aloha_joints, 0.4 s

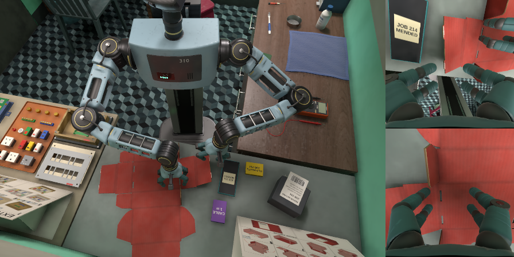R joints 75 20 -92 94 -113 81 -18, 462 -12 844, 15 1 -99, 9 -100 0, 70, tips 19 -43 131, 19 43 131, -19 43 131, -19 -43 131. L joints 52 56 -61 128 -103 87 -19, 376 136 907, 2 -24 -97, 9 -97 24, 41, tips 19 28 113, 19 -28 113, -19 -29 113, -19 28 113. Torso joints 685. Base. Camera 748 105 1834, -47 -4 -88, -3 100 -3
[0.915, 0.974, -1.057, 2.227, -1.800, 1.511, -0.337, 0.36, 0.019, 0.028, 0.113, 0.019, -0.028, 0.113, -0.019, -0.029, 0.113, -0.019, 0.028, 0.113, 1.303, 0.342, -1.608, 1.649, -1.977, 1.421, -0.316, 0.63, 0.019, -0.043, 0.131, 0.019, 0.043, 0.131, -0.019, 0.043, 0.131, -0.019, -0.043, 0.131, 0.685, 0.000, 0.000, 0.000]

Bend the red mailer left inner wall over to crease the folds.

[0.915, 0.971, -1.058, 2.219, -1.800, 1.509, -0.342, 0.36, 0.019, 0.029, 0.113, 0.019, -0.028, 0.113, -0.019, -0.028, 0.112, -0.019, 0.028, 0.113, 1.248, 0.318, -1.648, 1.585, -2.028, 1.351, -0.327, 0.63, 0.019, -0.043, 0.131, 0.019, 0.043, 0.131, -0.019, 0.043, 0.131, -0.019, -0.043, 0.131, 0.685, 0.000, 0.000, 0.000]
